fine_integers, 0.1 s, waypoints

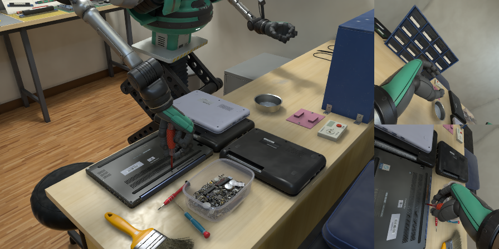R 344 -528 84, -8 -28 -96, 62 74 -27, 9, tips 16 33 124, 24 58 125, 6 56 124, -10 44 56, -22 42 50. L 363 211 207, 37 -93 -2, -93 -36 -3, 42, tips 15 -18 124, 23 -75 126, 6 -75 125, -10 -40 66, -21 -39 60. Base. Camera 765 -1092 584, -47 72 -51, 84 54 -2
34414,-52817,8367,10321,29058,-4629,886,1556,3312,12418,2408,5780,12526,570,5615,12439,-1012,4416,5606,-2161,4234,5045,36297,21131,20669,14872,-10494,14889,4179,1451,-1808,12449,2323,-7485,12555,588,-7489,12541,-1017,-4044,6613,-2140,-3876,5964,0,0,0

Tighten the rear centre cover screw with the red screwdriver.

34414,-52819,9140,7414,29630,-4665,57,1591,4879,11926,2188,4819,12181,565,5131,12241,-994,4358,5571,-2118,4236,5049,36307,21061,20644,14873,-10494,14887,4202,1455,-1816,12451,2321,-7490,12553,586,-7495,12537,-1022,-4052,6563,-2108,-3878,5962,9,70,-5
